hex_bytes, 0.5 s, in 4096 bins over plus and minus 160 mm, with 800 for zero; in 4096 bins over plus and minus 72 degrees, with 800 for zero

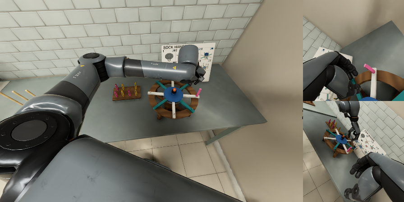R 521 293 130, 0 100 1, -53 -1 85, 38, tips 17 20 124, 26 74 124, 6 74 124, -13 40 67. L 233 413 421, -2 100 8, -84 3 -54, 20, tips 17 -28 123, 25 -65 125, 6 -65 125, -13 -40 67. Base. Camera 1444, 0 81 58, 100 0 0

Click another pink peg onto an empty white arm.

8027FC8008008008009AC800800800800800800800800800800800800364D697C27F28248D3C9C800800800800800800800800800800800800800800800
